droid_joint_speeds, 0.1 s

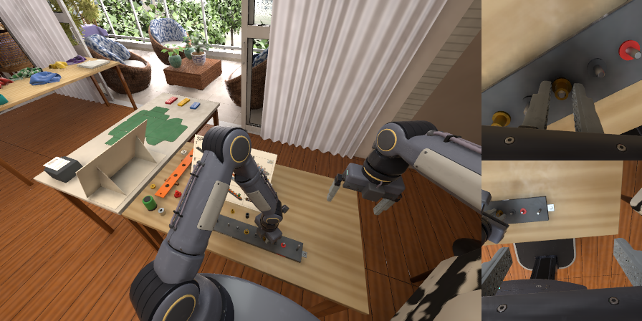R joints -14 13 5 97 -21 78 25, 412 -170 1159, 0 0 -100, 0 -100 0, 110. L joints -18 61 3 110 -55 27 37, 382 39 815, 0 0 -100, -59 -81 0, 23. Torso joints 581. Base. Camera 49 27 1597, 66 25 -71, 35 -94 0

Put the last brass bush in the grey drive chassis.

[0.00, 0.00, 0.00, 0.00, 0.00, 0.00, 0.00, 0.00, 0.09, -0.25, 0.11, 0.07, 0.18, 0.18, -0.09, 0.79, 0.000, 0.000, 0.000, 0.00]
